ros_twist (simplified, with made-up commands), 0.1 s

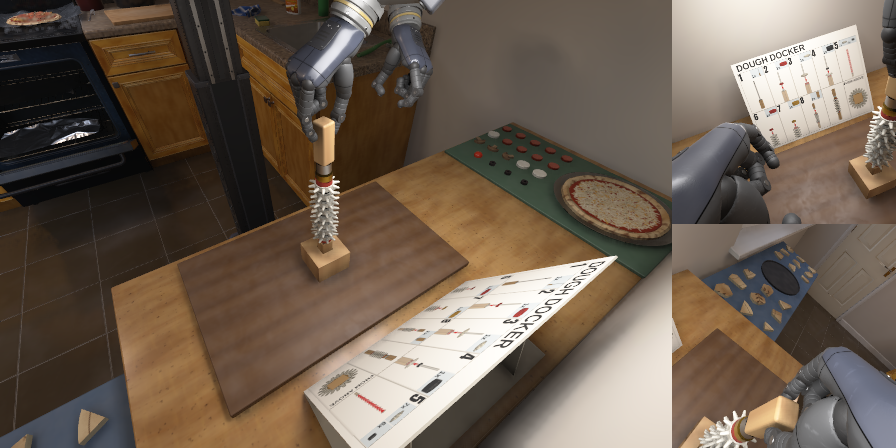R 520 -11 353, 0 0 -100, 7 -100 0, 11, tips 15 29 124, 15 65 125, 6 45 63, -10 42 56, -22 41 51. L 440 192 316, 0 -41 -91, -100 0 0, 30, tips 16 -16 107, 16 -78 108, 6 -44 74, -10 -40 66, -22 -39 59. Base. Camera 878 -225 584, -57 39 -72, 55 84 2

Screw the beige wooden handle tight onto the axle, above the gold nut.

right_twist: {linear: {x: -0.001, y: 0.003, z: -0.002}, angular: {x: 0.00, y: 0.00, z: 0.08}}
right_gripper: {position: 0.000}
right_thumb: {thumb_x: -0.004, thumb_y: -0.041, thumb_z: 0.022}
right_index: {index_x: -0.002, index_y: 0.034, index_z: 0.014}
right_middle: {middle_x: 0.000, middle_y: 0.000, middle_z: 0.000}
right_ring: {ring_x: 0.000, ring_y: 0.000, ring_z: 0.000}
right_little: {little_x: 0.000, little_y: 0.000, little_z: 0.000}
left_twist: {linear: {x: 0.000, y: 0.000, z: 0.000}, angular: {x: 0.00, y: 0.00, z: 0.00}}
left_gripper: {position: 0.030}
left_thumb: {thumb_x: 0.000, thumb_y: 0.000, thumb_z: 0.000}
left_index: {index_x: 0.000, index_y: 0.000, index_z: 0.000}
left_middle: {middle_x: 0.000, middle_y: 0.000, middle_z: 0.000}
left_ring: {ring_x: 0.000, ring_y: 0.000, ring_z: 0.000}
left_little: {little_x: 0.000, little_y: 0.000, little_z: 0.000}
cmd_vel: {linear: {x: 0.000, y: 0.000}, angular: {z: 0.00}}
